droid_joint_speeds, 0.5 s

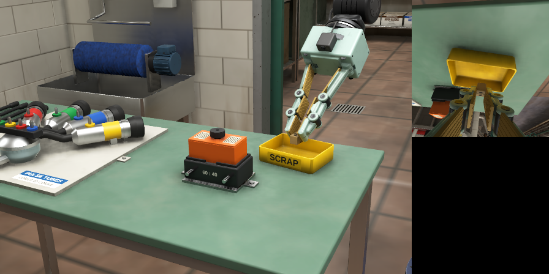R joints 51 45 139 -38 -51 -3, 598 -440 77, 74 -14 -66, 19 98 0, 17. Torso joints 163. Camera 1541 -139 424, -82 -46 -35, -47 88 -4

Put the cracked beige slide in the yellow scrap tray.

[0.00, 0.16, -0.02, 0.06, -0.11, -0.10, 1.00, 0.000]
